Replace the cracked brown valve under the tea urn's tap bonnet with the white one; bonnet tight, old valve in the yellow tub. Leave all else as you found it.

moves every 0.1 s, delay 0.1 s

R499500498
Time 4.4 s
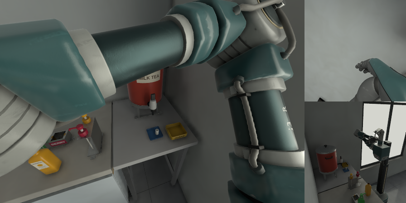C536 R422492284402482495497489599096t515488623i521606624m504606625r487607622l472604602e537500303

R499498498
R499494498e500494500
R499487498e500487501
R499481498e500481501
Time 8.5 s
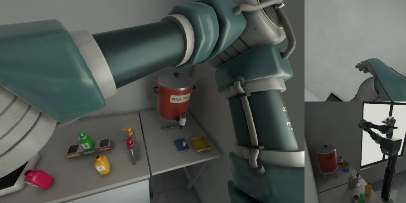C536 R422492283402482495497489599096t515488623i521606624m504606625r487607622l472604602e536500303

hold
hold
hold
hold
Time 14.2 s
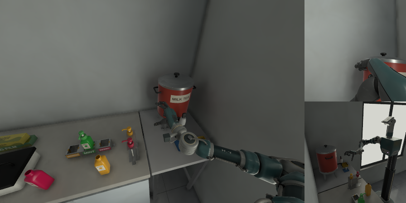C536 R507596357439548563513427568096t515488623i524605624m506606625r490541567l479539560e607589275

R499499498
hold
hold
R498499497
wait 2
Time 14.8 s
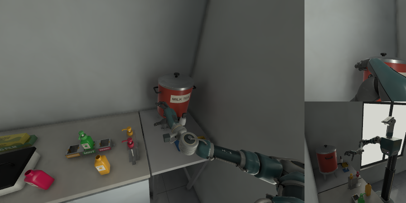C536 R506596356439548563513427568096t515488623i524605624m506606625r490541567l479539560e607589275

hold
R507499501495503497500t500504501i500493501m500496500
R515500503490506494500t500509501i500488501m500491500
R520501503487507492500t500511501i500486501m500488500
R521502503486508492500t500513500i500488500m500488500
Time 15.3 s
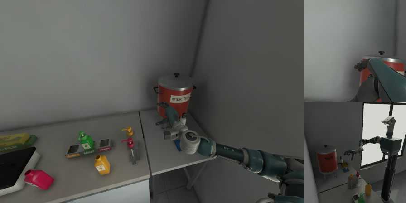C536 R511597357445557561514434574089t515494624i524596626m506600625r490541567l479539560e610582275

R521502504485508492500t500512500i500489500m500488500
R520502504485508492500t500511500i500496500m500489500
R521502505485508491500i500496500m500495500
R521503505485508491500t500502500i500500499m501500500
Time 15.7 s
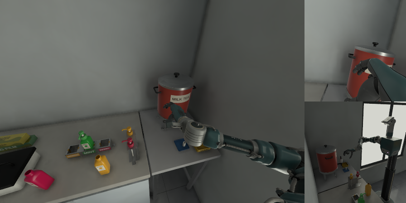C536 R521599359460575552516450585062t515508624i524585626m506586625r490541567l479539560e611575276

R521503504485508492500t500507500i500495500m500498500r500500498l500500499
R521502504485508492500t500501500i500499500r500500499l501500500
R521502505486507492500t500506500i500497500m500496500
R521503506486507492500t500498500i500501500m500499500r500500501
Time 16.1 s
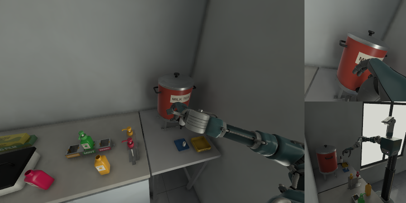C536 R532601361475589537522468592055t515512624i524582625m506584625r490540565l479539559e610573279

R521503505485508492500t500498500
R521503505485508492500i500502500
R521503506486508491500
R521503505486508491500e491500514
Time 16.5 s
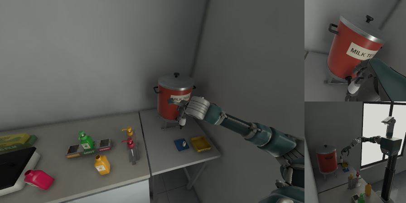C536 R542603363489598518530486594057t515511624i524583625m506583625r490540566l479539560e606575284

R518503504487507493500
R515502504489505494500
R508501501494503496500
hold
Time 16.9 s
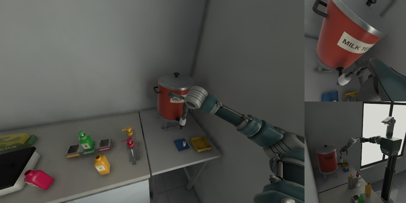C536 R550604365499600501538500593057t515511624i524583625m506583625r490540566l479539560e603574289

R499499498
R499499498500500500500
R499500499
R499500501
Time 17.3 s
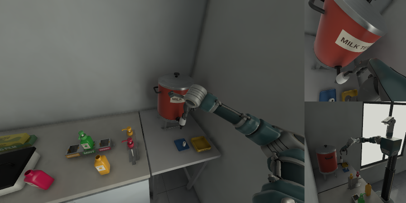C536 R551604365500600500539500592057t515511624i524583625m506583625r490540566l479539560e603574289

R501503507500503500500
R504506514500506500500
R508510522500509500500
R509514525501511500500
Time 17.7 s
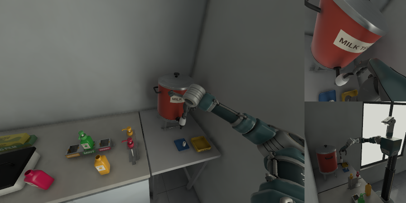C536 R552606369500600500544500590057t515511624i524583625m506583625r490540566l479539560e600577292

R506519518501514499500
R502524507501516499500
R499527500501517500500
R499527498500516500500t500503500i500497500m500497500
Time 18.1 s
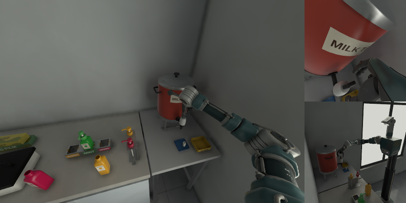C536 R555616376500600500562500578057t515511624i524583625m506583625r490540566l479539560e594582296

R499525498500514500500t500505500i500495500m500495500
R500523499500511500500t500505500i500495500m500495500
R499520499t500505500i500495500m500495500
R499515498t500504500i500495500m500495500
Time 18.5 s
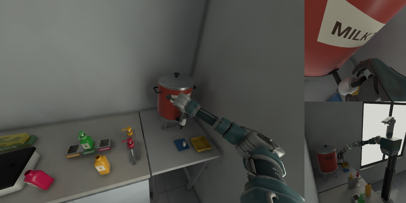C536 R555626376500600500576500565048t515515624i524579625m506578625r490540566l479539560e591587297

R499508498t500504500i500495500m500495500
Rt500504500i500495500m500495500
Rt500499500i500495500m500495500
Ri500495500m500495500
